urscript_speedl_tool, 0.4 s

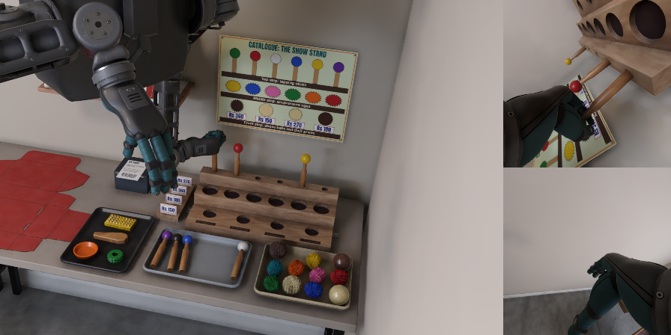R -132 503 791, 0 100 0, 68 0 -73, 96, tips 15 -12 123, 21 106 124, 4 106 125, -13 107 122. L -62 938 1690, 20 -4 98, -98 0 20, 2, tips 15 -39 124, 22 -54 125, 4 -58 126, -10 -40 66. Base. Camera 1170, 4 53 85, 100 -7 0

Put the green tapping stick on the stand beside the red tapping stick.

speedl(in_tool([0.000, 0.000, 0.000, 0.00, 0.00, 0.00]), a=5) # right
rq_move(0) # right
set_thumb([0.000, 0.000, 0.000]) # right
set_index([0.000, 0.000, 0.000]) # right
set_middle([0.000, 0.000, 0.000]) # right
set_ring([0.000, 0.000, 0.000]) # right
speedl(in_tool([0.018, -0.017, -0.021, 0.00, 0.00, 0.00]), a=5) # left
rq_move(255) # left
set_thumb([0.000, 0.000, 0.000]) # left
set_index([0.000, 0.000, 0.000]) # left
set_middle([0.000, 0.000, 0.000]) # left
set_ring([0.000, 0.000, 0.000]) # left
set_base([0.000, 0.000, 0.000])
